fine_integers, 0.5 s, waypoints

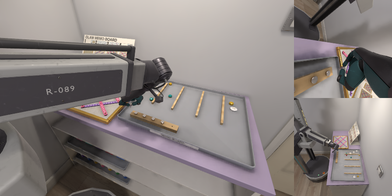R 497 -36 72, 31 27 -91, -67 74 -1, 0, tips 17 35 104, 19 59 104, 6 34 79, -8 29 71, -17 31 63. Base. Camera 124 -349 458, 69 42 -58, 51 -86 -1
49720,-3561,7200,-9821,25573,2007,0,1748,3502,10390,1867,5945,10409,648,3415,7927,-841,2944,7107,-1744,3100,6327,0,0,0

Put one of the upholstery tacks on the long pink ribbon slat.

48143,11244,7182,-12679,24221,2814,41,1733,3547,10286,1869,5664,10283,637,3405,7962,-860,2942,6996,-1675,3125,6406,18,-4,0
